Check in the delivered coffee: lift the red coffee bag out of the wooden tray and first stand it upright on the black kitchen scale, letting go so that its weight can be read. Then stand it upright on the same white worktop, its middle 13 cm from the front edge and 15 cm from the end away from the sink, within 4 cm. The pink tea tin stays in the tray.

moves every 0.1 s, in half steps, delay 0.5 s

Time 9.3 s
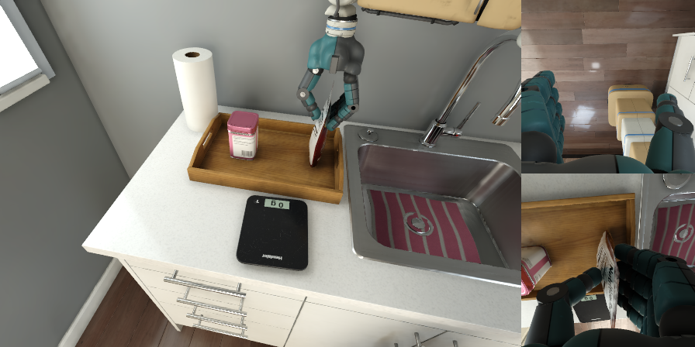C546 R546584389502600491596495473017t500477679i543520683m514520683r486520683l457520683e604515335 L416597158500600500519500598157t500597680i543407683m514407683r486407683l457407683e490559132

R457480417
R457490413
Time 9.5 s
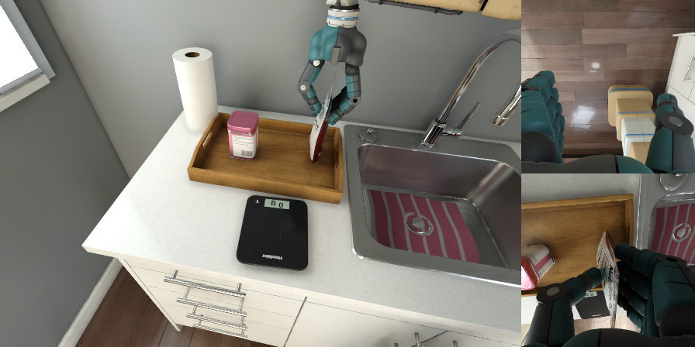C546 R545578389502600491596496473017t500477679i543520683m514520683r486520683l457520683e603511335 L416597158500600500519500598157t500597680i543407683m514407683r486407683l457407683e490559132

R459494410
R463494406
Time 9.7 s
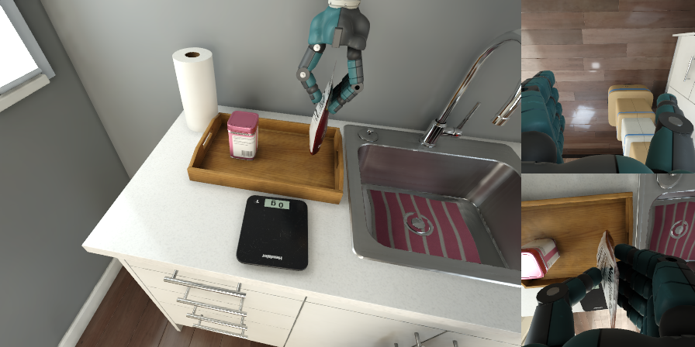C546 R540570383502600491596496473017t500477679i543520683m514520683r486520683l457520683e603506335 L416597158500600500519500598157t500597680i543407683m514407683r486407683l457407683e490559132

R467494404i500491497l500492497
R471494404
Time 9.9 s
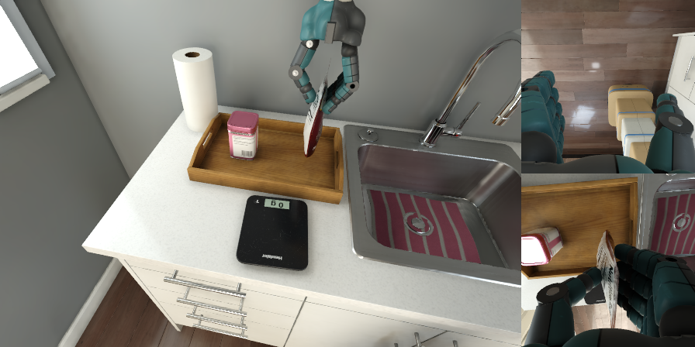C546 R536569377502600491596496473017t500477679i543520683m514520683r486520683l457520683e603502334 L416597158500600500519500598157t500597680i543407683m514407683r486407683l457407683e490559132

R475494402
R481496401498500500500
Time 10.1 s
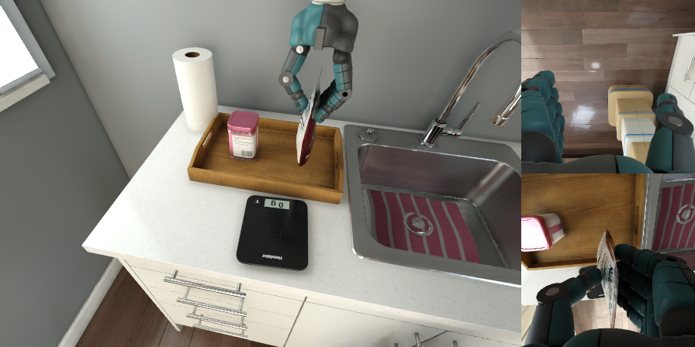C546 R530569368502600491596495473017t500477679i543520683m514520683r486520683l457520683e603501334 L416597158500600500519500598157t500597680i543407683m514407683r486407683l457407683e490559132

R485502403
R487512405
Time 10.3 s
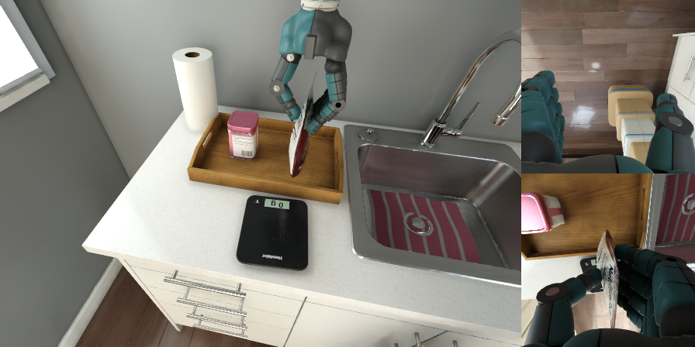C546 R525569358502600491596495473017t500477679i543520683m514520683r486520683l457520682e603500334 L416597158500600500519500598157t500597680i543407683m514407683r486407683l457407683e490559132

R486526419
R484532433
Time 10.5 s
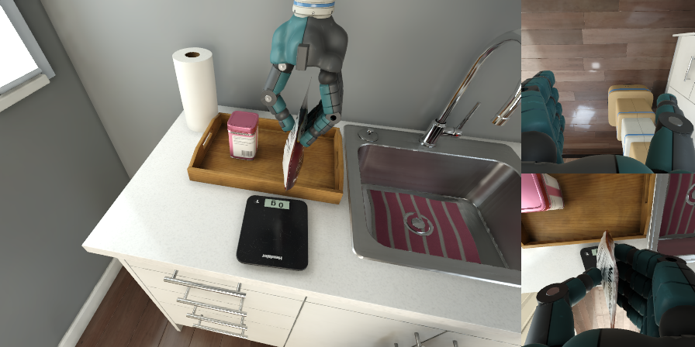C546 R522569347502600491596495473017t500477679i543520682m514520682r486520682l457520682e602502334 L416597158500600500519500598157t500597680i543407683m514407683r486407683l457407683e490559132

R487530453
R494520472
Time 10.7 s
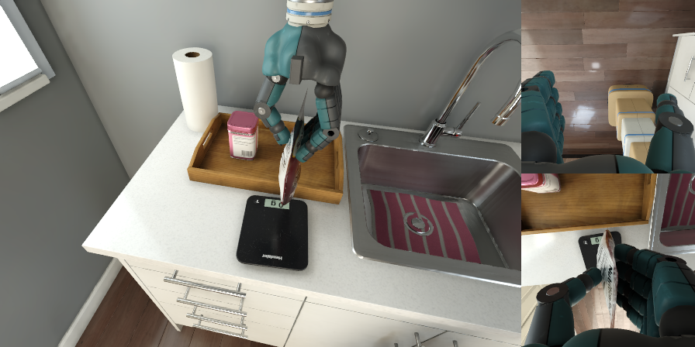C546 R519570336503600491596495473017t500477679i543520682m514520682r486520682l457520682e601507335 L416597158500600500519500598157t500597680i543407683m514407683r486407683l457407683e490559132

R499506486498500502500
hold
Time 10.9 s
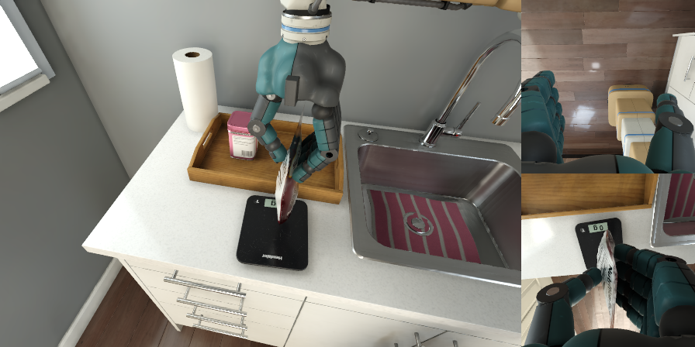C546 R517574326503600491596495473017t500477679i543520682m514520682r486520682l457519682e598515336 L416597158500600500519500598157t500597680i543407683m514407683r486407683l457407683e490559132

hold
hold
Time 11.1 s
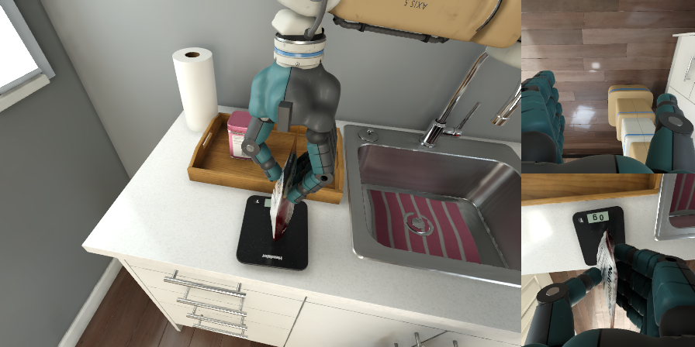C546 R515577322503600491596495473017t500477679i543519682m514520682r486520682l457519682e595525336 L416597158500600500519500598157t500597680i543407683m514407683r486407683l457407683e490559132

hold
hold
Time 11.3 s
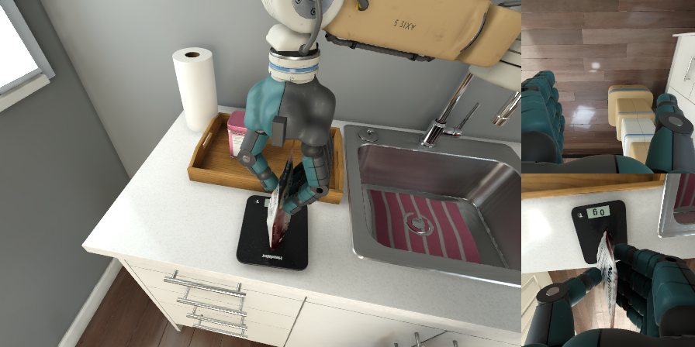C546 R514579321502600490596495473017t500477679i543519682m514520682r486520682l457519682e594528335 L416597158500600500519500598157t500597680i543407683m514407683r486407683l457407683e490559132

R506496500
R506498502
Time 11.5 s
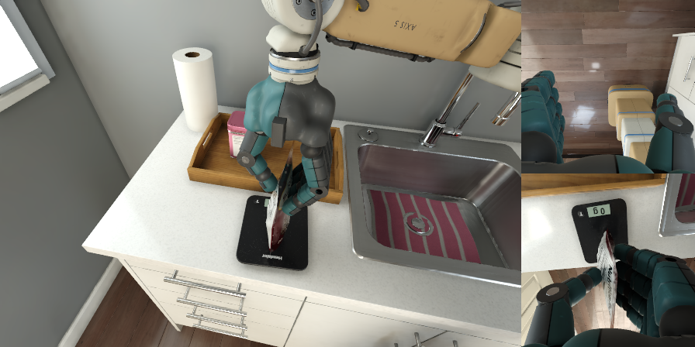C546 R514579321502599490596495473017t500477679i543519682m514520682r486520682l457519682e594527335 L416597158500600500519500598157t500597680i543407683m514407683r486407683l457407683e490559132

hold
hold
hold
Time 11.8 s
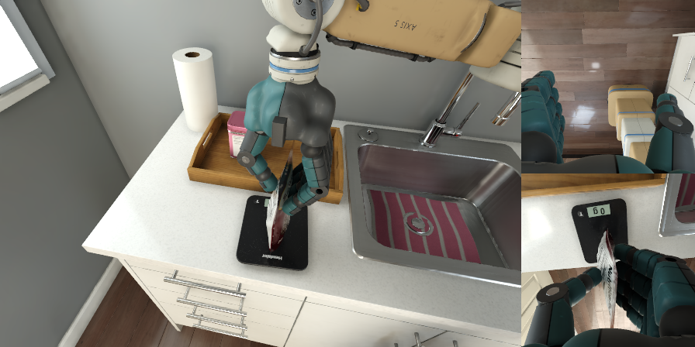C546 R514579321502599490596495473017t500477679i543519682m514520682r486520682l457519682e594527335 L416597158500600500519500598157t500597680i543407683m514407683r486407683l457407683e490559132

R504504498
R504514496502500500500
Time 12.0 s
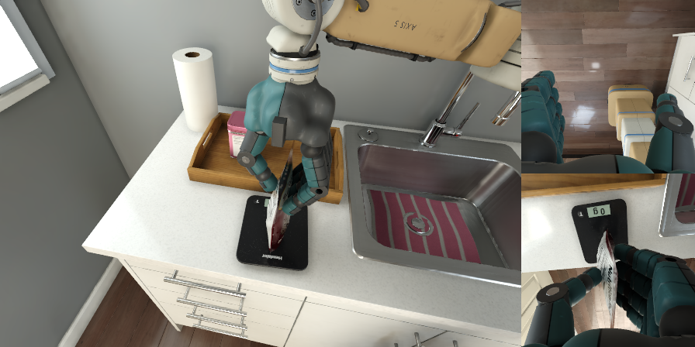C546 R514579321502599490596495473017t500477679i543519682m514520682r486520682l457519682e595527335 L416597158500600500519500598157t500597680i543407683m514407683r486407683l457407683e490559132

R504516496
R504514498
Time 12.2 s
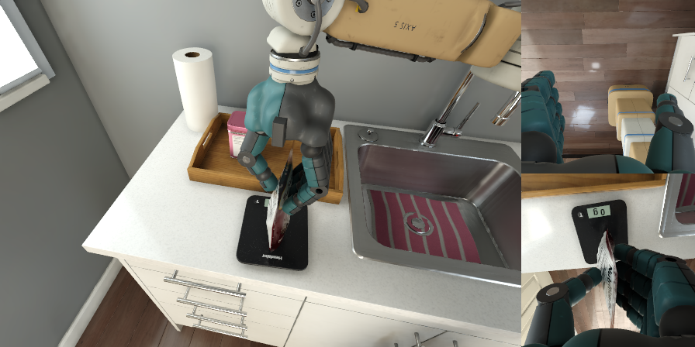C546 R514579321502599490596495473017t500477679i543519682m514520682r486520682l457519682e595527335 L416597158500600500519500598157t500597680i543407683m514407683r486407683l457407683e490559132

R504510498500500498500
R504506496
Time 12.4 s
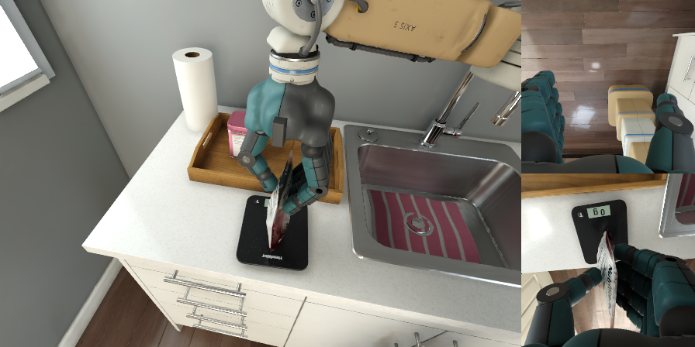C546 R514580321502599490596495473017t500477679i543519682m514520682r486520682l457519682e595528335 L416597158500600500519500598157t500597680i543407683m514407683r486407683l457407683e490559132

hold
hold
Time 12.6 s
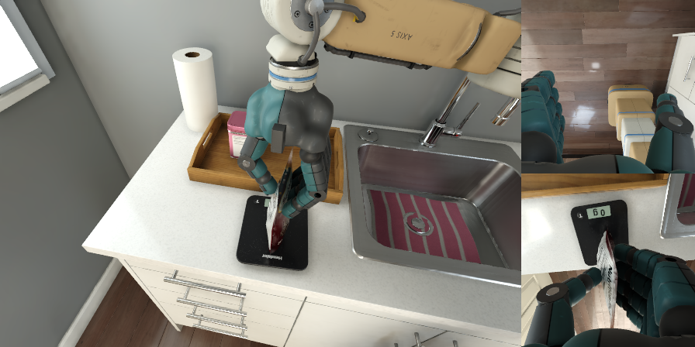C546 R514583321502600491596495473017t500477679i543519682m514520682r486520682l457519682e594531335 L416597158500600500519500598157t500597680i543407683m514407683r486407683l457407683e490559132

R504494498
hold
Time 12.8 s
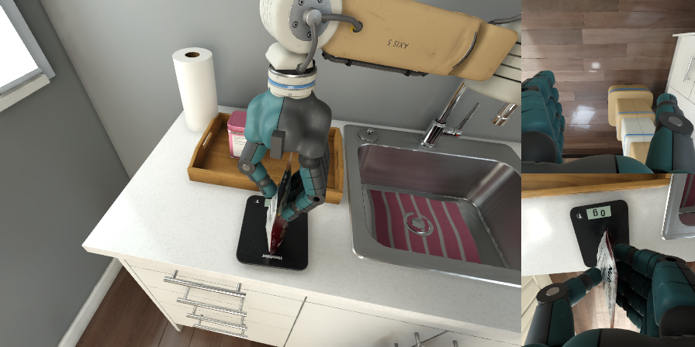C546 R514585321503599490596494473017t500477679i543519682m514520682r486520682l457519682e594533334 L416597158500600500519500598157t500597680i543407683m514407683r486407683l457407683e490559132

Rt500510497i500493498m500496499r500496499l500493498
Rt500504499i500498499m500499500r500499500l500498499
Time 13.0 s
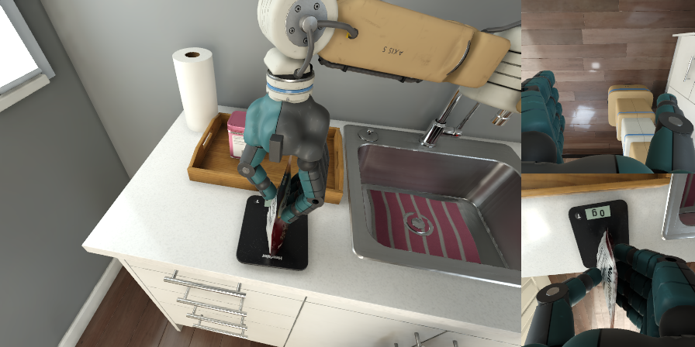C546 R514585321503600491596494473017t500477679i543519682m514520682r486520682l457519682e594534334 L416597158500600500519500598157t500597680i543407683m514407683r486407683l457407683e490559132

Rt500499500i500501500m500501500r500501500l500501500
Rt500499500i500501500m500501500r500501500l500501500
Rt500498500i500502500m500502500r500502500l500502500
R504496498t500498500i500502500m500502500r500502500l500502500
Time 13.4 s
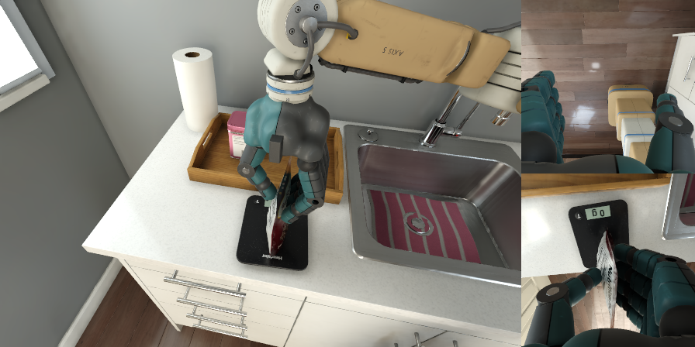C546 R514585321503600491596494473017t500477679i543519682m514520682r486520682l457519682e594534334 L416597158500600500519500598157t500597680i543407683m514407683r486407683l457407683e490559132

Rt500494500i500506500m500507500r500507500l500506500
Rt500486500i500512500m500514500r500513500l500512500
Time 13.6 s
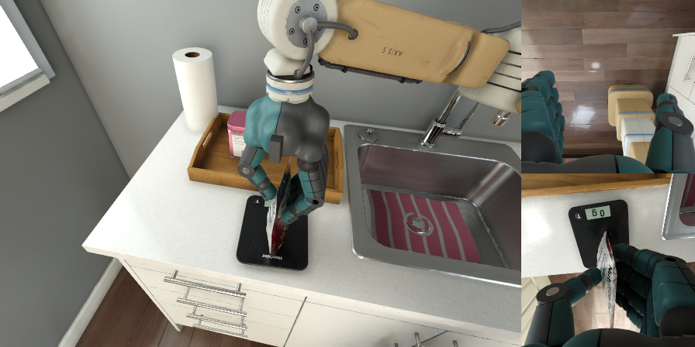C546 R514585321503600491596494473018t500476679i543520683m514520683r486520683l457520683e594534334 L416597158500600500519500598157t500597680i543407683m514407683r486407683l457407683e490559132

Rt500481500i500517500m500519500r500517500l500517500
Rt500481500i500518500m500518500r500518500l500518500
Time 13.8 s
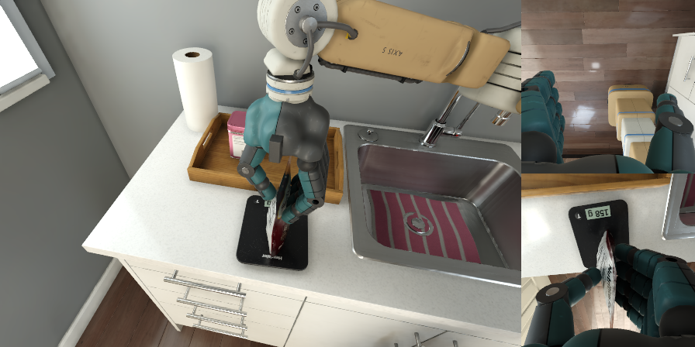C546 R514585321503600491596494473020t500475680i543521683m514521683r486521683l457521683e594534334 L416597158500600500519500598157t500597680i543407683m514407683r486407683l457407683e490559132

Rt500486500
hold
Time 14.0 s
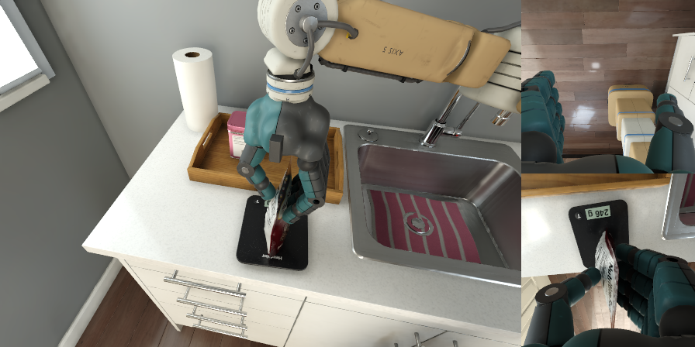C546 R514585321503600491596494473024t500473680i543523683m514523683r486523683l457523683e594534334 L416597158500600500519500598157t500597680i543407683m514407683r486407683l457407683e490559132

hold
hold
